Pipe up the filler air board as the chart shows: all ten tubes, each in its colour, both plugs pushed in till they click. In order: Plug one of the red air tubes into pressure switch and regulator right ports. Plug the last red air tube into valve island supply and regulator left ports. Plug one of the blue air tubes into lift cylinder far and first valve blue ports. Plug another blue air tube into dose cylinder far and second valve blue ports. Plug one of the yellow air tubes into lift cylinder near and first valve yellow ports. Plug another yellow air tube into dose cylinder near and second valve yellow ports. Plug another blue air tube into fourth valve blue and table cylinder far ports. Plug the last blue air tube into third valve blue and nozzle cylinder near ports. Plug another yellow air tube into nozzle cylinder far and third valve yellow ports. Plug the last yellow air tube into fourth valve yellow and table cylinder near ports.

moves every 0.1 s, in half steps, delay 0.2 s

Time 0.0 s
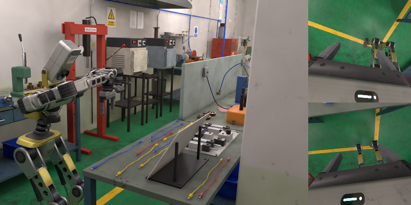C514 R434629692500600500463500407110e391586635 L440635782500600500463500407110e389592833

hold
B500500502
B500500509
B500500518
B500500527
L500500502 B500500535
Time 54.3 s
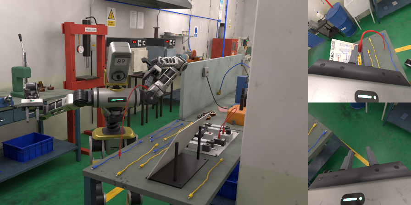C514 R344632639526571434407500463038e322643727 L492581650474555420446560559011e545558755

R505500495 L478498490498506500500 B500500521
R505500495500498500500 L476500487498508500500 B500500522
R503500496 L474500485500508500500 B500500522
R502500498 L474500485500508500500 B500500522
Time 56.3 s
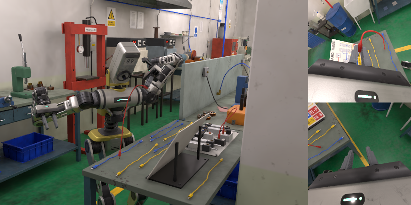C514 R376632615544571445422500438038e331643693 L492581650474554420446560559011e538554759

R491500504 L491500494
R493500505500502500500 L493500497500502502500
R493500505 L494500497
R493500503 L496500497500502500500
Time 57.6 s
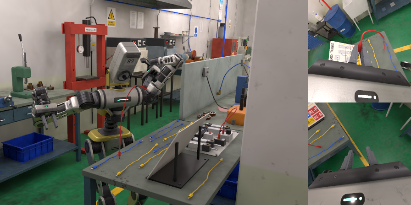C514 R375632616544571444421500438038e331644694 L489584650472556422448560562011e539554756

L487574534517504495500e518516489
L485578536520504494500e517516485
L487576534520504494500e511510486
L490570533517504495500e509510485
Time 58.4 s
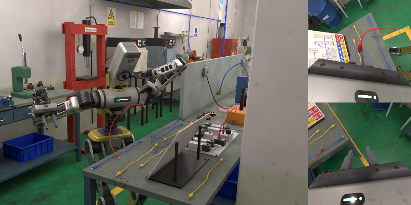C514 R375632616544571444421500438038e331644694 L485611662473574438455548576011e545560751

L500500500
hold
hold
B500500506
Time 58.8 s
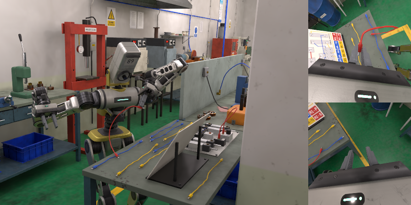C514 R375632616544571444421500438038e331644694 L485612663474575439455547576011e545560751

B500500518
B500500530
R502500500 L502500500 B500500541
B500500551
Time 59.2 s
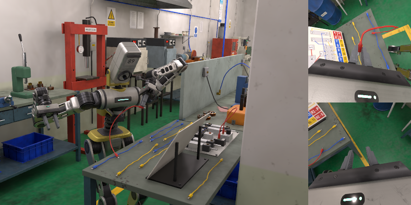C514 R381632613546571447425500434038e334644689 L488612665477574437452547574011e545560756

R502500498 B500500560
B500500567
B500500572
L500500502 B500500575
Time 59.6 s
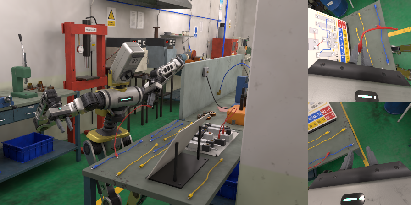C514 R405632604555571456437500422038e344644670 L501612675488574434439547564011e540560774

B500500575
B500500573
B500500570
B500500565
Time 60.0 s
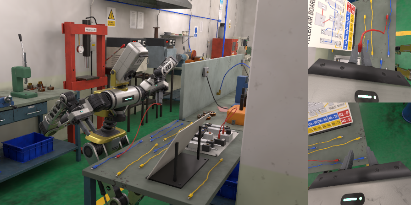C514 R437632600564571470457500410038e363644650 L514612691504574433426547548011e529560797

B500500557
B500500547
L500500498 B500500537
R498500500 B500500526
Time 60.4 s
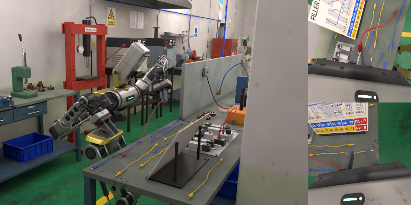C514 R462632602568571481474500404038e380644638 L521612705516574435419547534011e517560812

B500500514
R496500499
hold
hold
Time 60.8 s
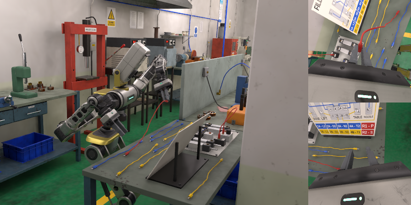C514 R468632603569571485479500402038e385644635 L523612709519574436417547530011e514560815

hold
hold
L504510511502500500500
L510522524504502501500
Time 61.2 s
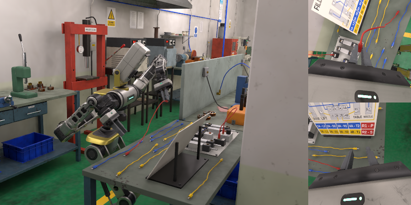C514 R468632603569571485479500402038e385644635 L523612709519575436417547530011e514560815

L520542545507502503500
L529558563513502505500
L531566573515504505500
L530568575515504505500
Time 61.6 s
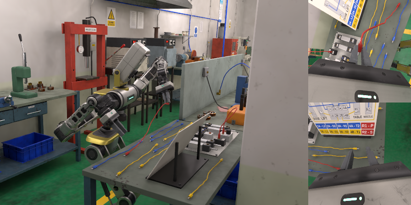C514 R468632603569571485479500402038e385644635 L527621718516579440417543534011e516566822

R505502505497498504500 L530570575515502505500
R510504512496494509500 L529572573516502503500
R518508524493490517500 L524576566515504505500
R525510531491486525500 L519578559515504505500
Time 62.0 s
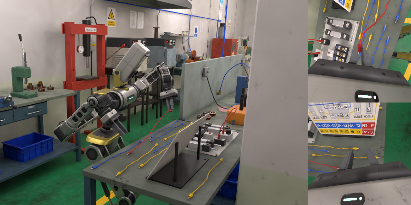C514 R469633605566574485482497402038e385642634 L534638736511586450416535542011e517578833

R530512534488482528500 L516582554515502505500
R529512538488482530500 L513582551513502505500
R527512540488482530500 L511580549514502503500e505536515
R525510541488482528500 L512576545514502503500
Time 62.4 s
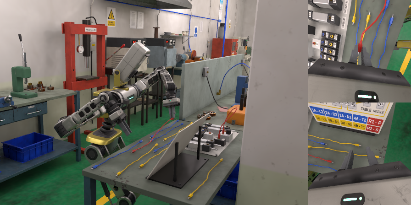C514 R475635612553584486494487401038e389632626 L537654747507591458416528547011e517586838

R522510543488482528500 L510566534509502504500
R520510543488482528500 L508554524508502502500
R518512542488482530500 L505544517506500501500
R516512544488482530500 L502538511
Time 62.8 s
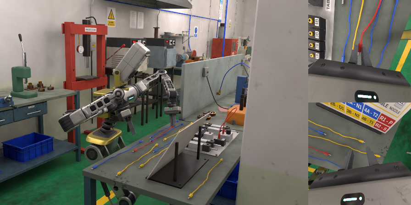C514 R480637621535592484512478403038e399622617 L539669755504594466416522550011e519592839

R514512545488482528500 L503530507502500500500
R514512545488482528500 L501520504
R512514545488482528500 L502510502e503490493
R510514545490482529500 L502504500500500500510e502482492
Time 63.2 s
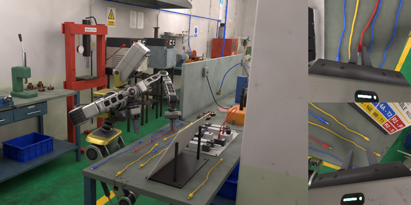C514 R484640632514596477533474409038e415611610 L539676756504594467416521551011e521593837

R506516544490482531500e585456494 L500500500500500500509
R506516544488482530500
R503516545488482528500
R501520545488482528500e589462513
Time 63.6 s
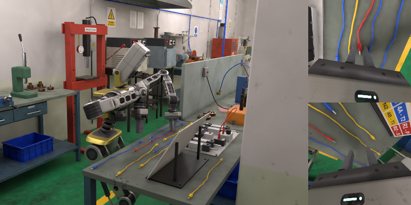C514 R485644642495595469551476417038e434602609 L540676757504594467416521550020e521591836

R498522542488482528500e585454523 L500492502
R496524542488482528500e583448532 L499482506
R492526539490482531500e582448540 L500466510
R491526537490482531500e582452548 L502450511500500500518
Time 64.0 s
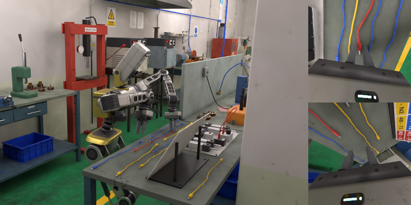C514 R484649651480589459567482428038e454592613 L539674757504594467416521551020e520591837

R489528535488482528500e581456556 L504436503
R488530532488482528500e579472556 L505426495
R484532530490482529500 L508422489
R485532526491484525500 L509426485
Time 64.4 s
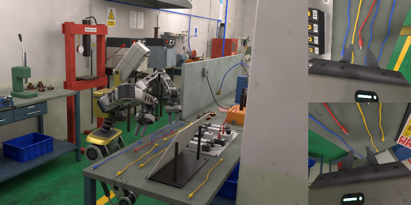C514 R482655659467578447579492439038e472583626 L540659758504594467416521550038e515588841

R488524518492488519500 L507444487
R494514511496494511500 L505464493
R497506506499498506500 L503484496
hold
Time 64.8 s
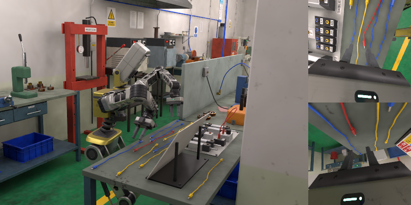C514 R480660662462571441584499445038e484587634 L542648756504594467416521551038e514584840

hold
L500500500
hold
L500500502
L503500505500498500500
L506500511500494500500
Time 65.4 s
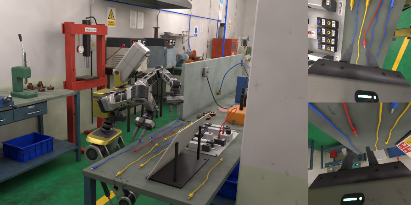C514 R479660663461571441584500445038e484587634 L542648756504594467416521550038e513583840

L507498516500492502500
L508498522500490502500
L511498527500486502500e483504515
L512500531499484504500e478502518
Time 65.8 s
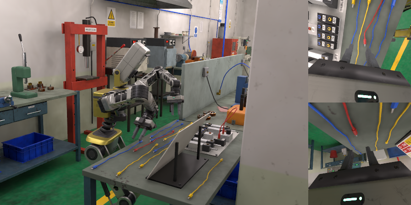C514 R479660663461571441584500445038e484587634 L543647759505594467413520545038e512585842

L512500533497482504500e478510520
L512500535497480506500e477518524
L511502539497478507500e475522526
L509504538495476507500e473526525
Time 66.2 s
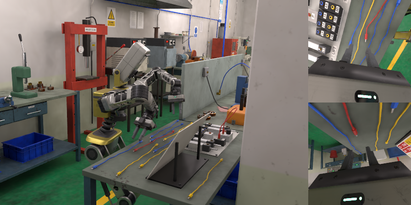C514 R479660663461571441584500445038e484587634 L546647766506594466407518533038e507588847

L507506536494478509500e475530526
L504510533492478511500e477538524
L500514531491478513500e477544524
L497516524489480514500e480548521
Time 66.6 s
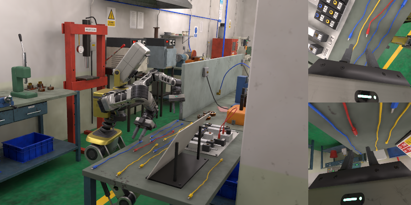C514 R479660663461571441584500445038e484587634 L548649774506592462402513515038e501595853

L495520515489482516500e484552517
L491522506488484518500e494556509
L488524498486486520500e497560507
L484526487486490522500e500562502
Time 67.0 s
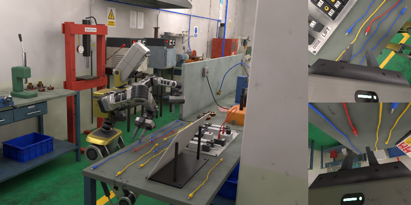C514 R479660663461571441584500445038e484587634 L546653778501589454400501500038e498607856

L482524476488496522500e513564494
L480526466488500522500e521564486
L479522453488504522500e531562477
L474518446492508523500e538560471
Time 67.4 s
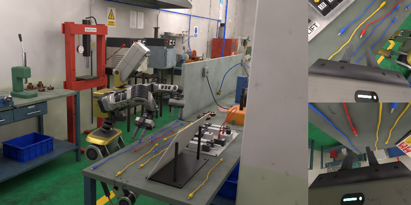C514 R479660663461571441584500445038e484587634 L543658773489583445401484497038e500621855

L471514439494512519500e543550466
L468512435497516518500e549542458
L466508434501520516500e556532452
L463506436506524513500e562520445
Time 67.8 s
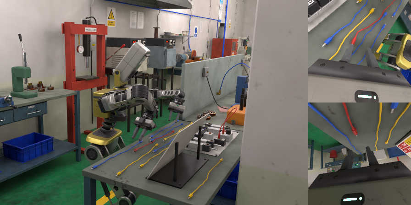C514 R479660663461571441584500445038e484587634 L536662759471577443405469506038e510633847

L463504440510526510500e562510441
L462502446515528505500e563496437
L464502452518528501500e560490434
L467502461523528498500e558478432
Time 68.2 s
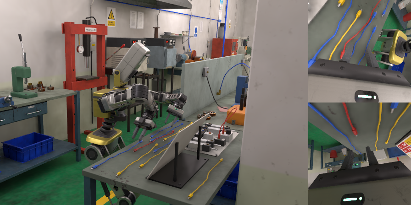C514 R479660663461571441584500445038e484587634 L527663745453579459412460524038e524635834

L469504470525526495500e554464431
L476504479528524491500e548456432
L482504488531524486500e542450431
L491504496534522482500e536442432
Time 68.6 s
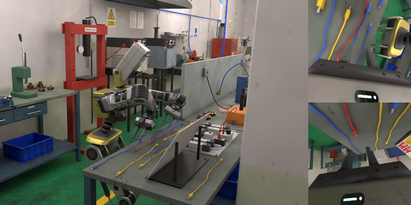C514 R479660663461571441584500445038e484587634 L521664739451585482415458531038e536628819

L497504504536518481500e529434436
L506502511537514479500e522432439
L515498517536512474500e513432445
L521496520534512472500e506432446
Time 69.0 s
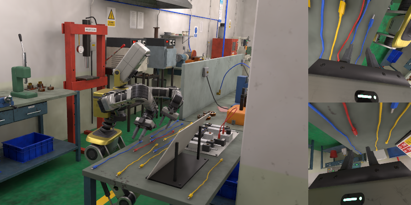C514 R479660663461571441584500445038e484587634 L521664740464592514414462533038e542614804

L524492521534508472500e500430447
L530486524532504472500e495434454
L532482524530502471500e491440460
L534480525528502473500e488444459
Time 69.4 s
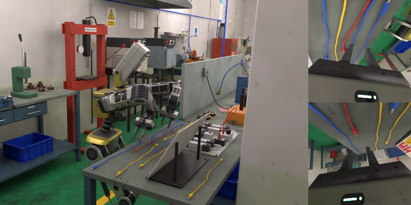C514 R479660663461571441584500445038e484587634 L526663745486591539408473529038e542599793

L532478524525502474500e484446464
L530476524523500476500e483452470
L528474522521498478500e484458477
L525476519518498479500e484464477
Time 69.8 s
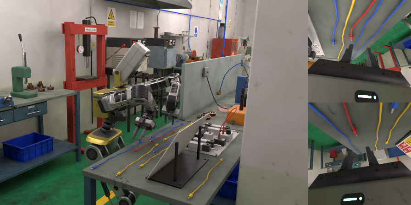C514 R479660663461571441584500445038e484587634 L533658750503582557404486526038e539587786

L521478516516498481500e485470481
L518480514513498484500e487476485
L514484511510498490500e490480488
L511488508505498493500e493486493
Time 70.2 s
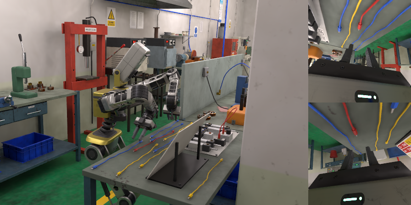C514 R479660663461571441584500445038e484587634 L538653754513573567403497523038e536581782

L505494505503500494500
hold
hold
L500514498
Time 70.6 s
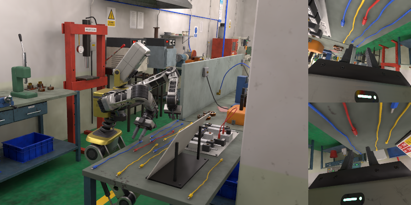C514 R479660663461571441584500445038e484587634 L540651755516571569403500523038e535579781

L500530498
L500546500
L500556500
L500548500
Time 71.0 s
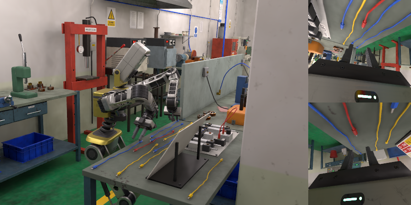C514 R479660663461571441584500445038e484587634 L540657755516571569403500523038e537582779

L500536500
L500522500
L500512500
hold
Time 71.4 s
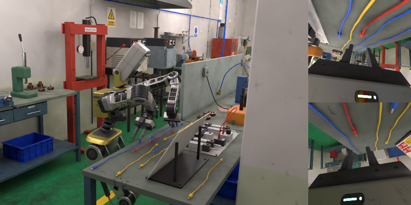C514 R479660663461571441584500445038e484587634 L540666755516571569403500523038e538587777

hold
hold
R498514502500496500482 L500510500500498500482
R498530502500494500500 L500520502e501506494
R498542502500494498500 L499526504
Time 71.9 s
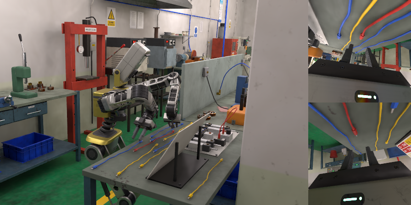C514 R479661663462571440584500446031e485587634 L540667755516571569402500522028e539588777

R496548501500494498500 L500530502
R496546501 L500530502
R500540500500498500500 L500526502
R500532500 L500520500
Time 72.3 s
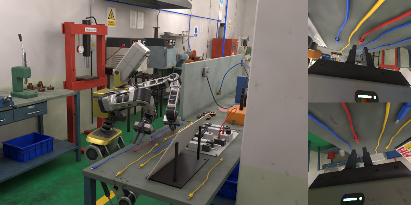C514 R478671663465571439586500450020e489594636 L540673756515571569402500522020e540591775

R500524500 L500514500
R500514500 L500508500
R500506500 L500506500
R500502500
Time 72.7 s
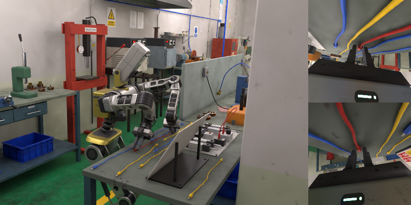C514 R479676663465571439587500450020e491598637 L540676756515571569402500522020e540594774

hold
R500502500500500500480 L500500500500500500480
hold
hold
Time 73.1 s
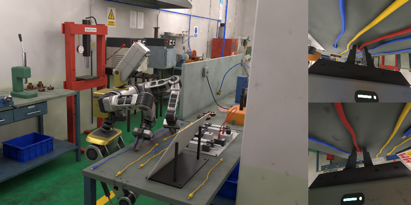C514 R478677663465571439587500450013e491598637 L540677756516571569402500522013e540594774

hold
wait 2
R502494500 L500492498
R504484503 L500482498
R509474508505500497500 L503470496494496499500
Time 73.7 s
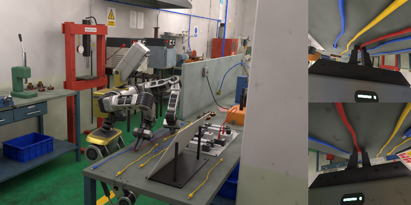C514 R479676663465571439587500450013e491598637 L540676756516571569402500522012e540594774

R518468512508502491500 L507460493488494498500
R531474518513506486500 L516456493481490494500
R540484524520508481500e478476486 L522456492473486493500e490462551
R545488529523508478500 L527458489469484492500
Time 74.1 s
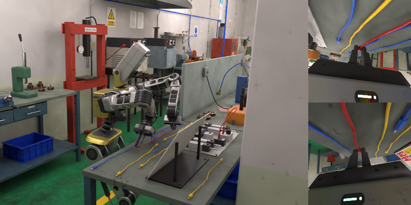C514 R484670666469578446585497447013e488593635 L542667754514578561401505516012e539588781

R549488530525508476500 L527460489469484490500
R551490530525508476500 L531460490469484490500
R553488531523508476500 L533456488467484490500
R561484534523508476500 L539452487467482490500
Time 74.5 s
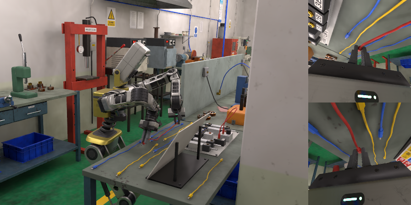C514 R493668672480590461581493442013e483590631 L548659752513588545401514503012e537582793

R568482536525508476500 L546448484467482490500
R574482539525508476500 L554442484467484490500
R578482541523508476500 L558440483467484490500e483488537
R581480542523508476500e507498507 L565440482467484490500
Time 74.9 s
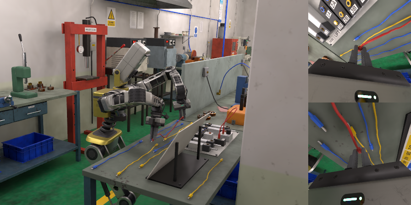C514 R510663681497598481575490435013e481590629 L559645748517596521404520483012e534580805

R585478543525508476500e510502510 L569438481467484490500
R591476544525508476500e512502511 L575438480467484490500
R593476546523508476500e519508516 L581442479467484490500
R595476547523508476500e521512516 L586446476467484490500
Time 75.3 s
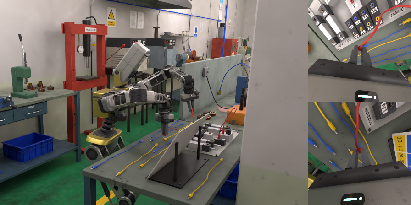C514 R527659690512599497570490429013e484590632 L573633745522598501408521468012e531578809

R597476547525508476500e524512521 L592452475467482490500
R601476546525508476500 L597462474469484490500
R603476546523508476500 L599476474469484490500
R603478548523506478500 L599498474470484488500
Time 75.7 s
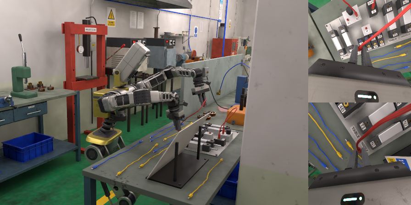C514 R549653700529595513563491423013e489593636 L593623739529594481414517452012e534581806

R601478548523506478500 L594522475470484488500
R601482546521508478500e533520541 L584544477469484490500e519542485
R601488546521508478500e534522547 L571560481469486490500e517544495
R601494548521508478500e535532552 L554578486471486490500
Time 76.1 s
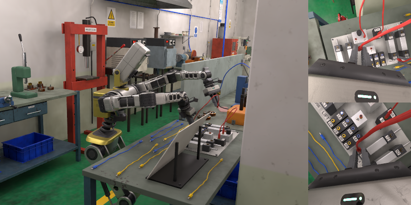C514 R574648712547584527557495418013e497598645 L616628734541583463423509437012e538589801

R597504545520508479500e534538555 L537592489473486491500
R582516538518506483500 L525592488477488492500
R563526531513504486500 L514586490483492495500
R537530519 L508566491490496498500
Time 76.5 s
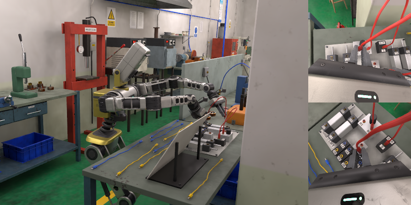C514 R592649720558574535553499415013e504605656 L623644732549574453429502429012e541600804

R515532509 L505544495
R504524503500500498500 L501524496
R500514500 L498514498
L498506500
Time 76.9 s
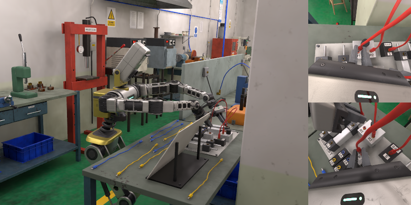C514 R597656723561570537552500414013e506611661 L625655730551571451431500428012e542606803

hold
hold
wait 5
R500504498 L500502500504500503500
R499508496 L498502500507500507500
